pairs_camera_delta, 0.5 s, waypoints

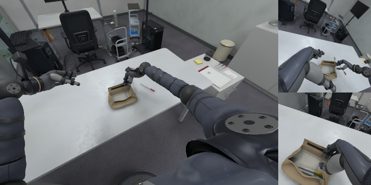R -90 -54 862, -32 78 53, -49 -62 61, 16, tips 15 31 124, 21 62 125, 4 62 125, -13 63 121, -28 64 109. L -295 -64 553, 80 4 60, 51 48 -72, 96, tips 15 12 123, 21 -106 124, 4 -106 125, -13 -107 122, -28 -104 102. Camera 747, 0 -64 -76

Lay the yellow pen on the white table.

R: position x=-29 y=+77 z=+32 rotation rx=+13.2 ry=+11.6 rz=-7.9 grip=-1 thumb thumb_x=+0 thumb_y=+0 thumb_z=+0 index index_x=+0 index_y=+0 index_z=+0 middle middle_x=+0 middle_y=+1 middle_z=+1 ring ring_x=+0 ring_y=-1 ring_z=+0 little little_x=+0 little_y=+0 little_z=+0 | L: position x=+0 y=+0 z=+0
